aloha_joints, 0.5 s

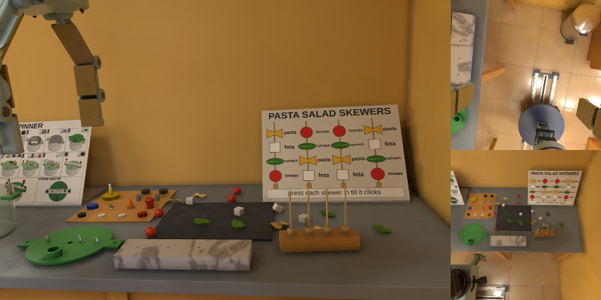R joints -23 16 111 0 53 23, 604 248 331, 0 0 -100, 0 -100 0, 176. Torso joints 155. Base. Camera 893 -196 404, -15 97 -21, 99 14 -6
[-0.408, 0.280, 1.934, 0.001, 0.926, 0.407, 1.00, 0.155, 0.000, 0.000, 0.000]

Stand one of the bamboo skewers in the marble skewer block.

[-0.409, 0.282, 1.931, -0.001, 0.929, 0.410, 1.00, 0.155, 0.097, -0.001, 0.198]
